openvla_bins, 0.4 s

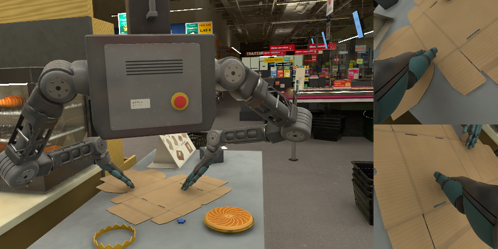R 86 275 1360, 29 95 15, -95 27 14, 28, tips 56 104 74, 27 141 100, 3 154 102, -17 145 98. L -323 292 1343, -16 99 0, -72 -12 -68, 29, tips 55 -104 75, 27 -143 97, 4 -152 103, -17 -145 97. Base. Camera 1344, -4 -98 -17

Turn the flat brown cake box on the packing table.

127 129 124 127 124 127 67 128 128 128 128 128 128 129 127 128 128 128 128 128 128 128 128 130 129 69 128 128 128 128 128 128 128 128 128 128 128 128 128 128 128
